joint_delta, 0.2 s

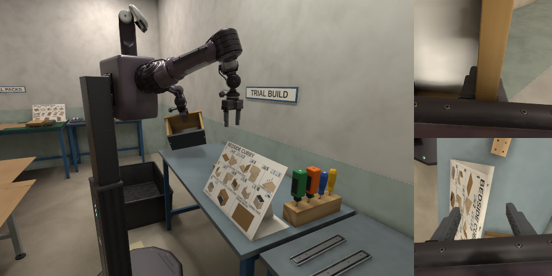R joints 131 58 -128 113 -80 18 50, 444 -293 366, 0 0 -100, 100 -1 0, 70. L joints 104 49 -124 89 -61 -30 97, 621 401 280, 46 44 -77, 36 70 61, 16. Torso joints 884. Base. Camera -335 -1022 556, 62 74 -24, 77 -64 0

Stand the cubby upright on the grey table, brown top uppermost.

R509501494504500503501500 L499518506544513428483484 T499 B500500500
